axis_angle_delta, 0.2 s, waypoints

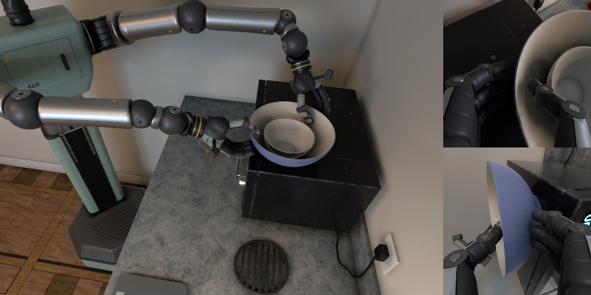R 717 392 372, 53 78 -33, -11 -32 -94, 37, tips 0 -29 145, 23 27 147, 0 26 146, -23 28 146. L 749 626 368, 66 -7 -75, 4 -99 13, 27, tips 0 23 145, 23 -21 146, 0 -22 146, -23 -20 146. Camera 1134 -33 964, -55 42 -73, 59 81 2

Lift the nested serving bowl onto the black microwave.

right position: -0.6 -1.3 1.2; gripper: 5.3; thumb: 0.0 -0.8 0.0; index: 0.0 0.9 0.0; middle: 0.0 1.0 0.0; ring: 0.0 0.8 0.0
left position: -0.3 0.3 1.4; gripper: 3.9; thumb: 0.0 0.8 0.0; index: 0.0 -0.8 0.0; middle: 0.0 -0.7 0.0; ring: 0.0 -0.9 0.0
